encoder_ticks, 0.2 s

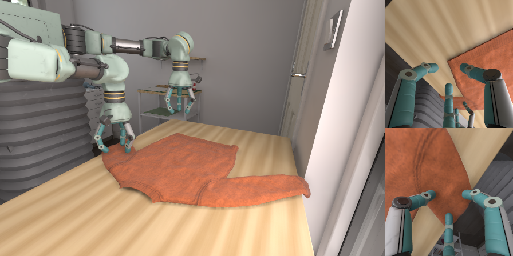R joints 81 4 -97 98 -131 100 67, 408 68 779, 0 0 -100, -100 4 0, 60, tips 0 -38 146, 33 19 147, -33 19 147. L joints 87 53 -87 100 -128 111 11, 499 311 871, 0 0 -100, 100 0 0, 49, tips 0 33 147, 28 -16 147, -28 -16 147. Torso joints 290. Base. Camera 869 -364 1050, -39 86 -32, 90 43 5
2970,2092,941,3168,554,3189,2809,60,0,-38,146,33,19,147,-33,19,147,3043,2655,1058,3191,596,3308,2173,49,0,33,147,28,-16,147,-28,-16,147,290,0,0,2048

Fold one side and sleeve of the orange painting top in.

2968,2091,939,3166,552,3188,2809,60,0,-38,147,33,19,147,-33,19,147,3043,2655,1058,3191,596,3308,2173,50,0,33,147,28,-17,147,-28,-17,147,290,0,0,2048
